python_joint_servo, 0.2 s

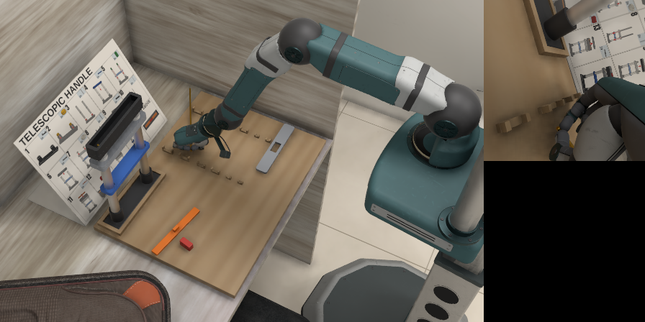R joints -10 73 84 -18 -29, 684 102 27, 17 -27 -95, 84 54 0, 0, tips 17 37 106, 19 53 108, 7 44 66. Torso joints 744. Base. Camera -82 989 1456, 34 -51 -79, -83 -56 1
arm.servo_j([-0.167, 1.273, 1.469, -0.311, -0.510])
arm.gripper.move(0.000)
arm.move_thumb(0.017, 0.037, 0.106)
arm.move_index(0.019, 0.053, 0.108)
arm.move_middle(0.007, 0.044, 0.066)
torso.move(0.744)
base.move(0.000, 0.000, 0.000)

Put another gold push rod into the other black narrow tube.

arm.servo_j([-0.178, 1.243, 1.512, -0.317, -0.485])
arm.move_thumb(0.018, 0.040, 0.105)
arm.move_index(0.019, 0.051, 0.107)
arm.move_middle(0.007, 0.044, 0.067)
